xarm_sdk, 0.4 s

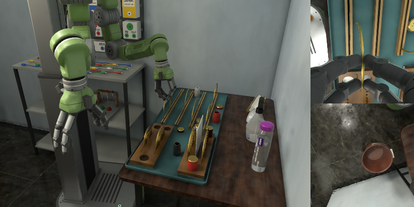R 202 -536 275, 0 0 -100, 48 88 0, 126, tips 18 -74 147, 18 74 147, -18 74 147, -18 -74 147. L 378 22 151, 15 -3 -99, 97 -17 15, 0, tips 18 8 147, 18 -8 147, -18 -8 147, -18 8 147. Base. Camera 511 -1138 698, -14 88 -45, 99 16 -1
right.set_servo_cartesian([201.8, -535.6, 274.9, 179.9, -0.2, 151.3])
right.set_gripper_position(850)
right.move_thumb(18.4, -73.8, 146.7)
right.move_index(18.4, 73.7, 146.7)
right.move_middle(-18.4, 73.7, 146.7)
right.move_ring(-18.4, -73.7, 146.7)
left.set_servo_cartesian([377.8, 22.0, 150.9, 171.1, -0.1, 80.1])
left.set_gripper_position(2)
left.move_thumb(18.4, 8.1, 147.1)
left.move_index(18.4, -8.1, 146.7)
left.move_middle(-18.4, -8.0, 147.0)
left.move_ring(-18.4, 8.4, 146.9)
base.move(0.0, 0.0, 0.0)

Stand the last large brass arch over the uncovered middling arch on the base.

right.set_servo_cartesian([202.0, -536.1, 274.6, 179.8, -0.3, 151.3])
right.move_index(18.4, 73.6, 146.7)
right.move_middle(-18.4, 73.6, 146.7)
left.set_servo_cartesian([373.5, -73.0, 160.2, 171.2, 0.1, 80.0])
left.set_gripper_position(0)
left.move_thumb(18.4, 4.4, 145.5)
left.move_index(18.4, -2.4, 144.2)
left.move_middle(-18.4, -4.1, 145.9)
left.move_ring(-18.4, 3.9, 145.1)
base.move(0.0, 0.1, 0.0)
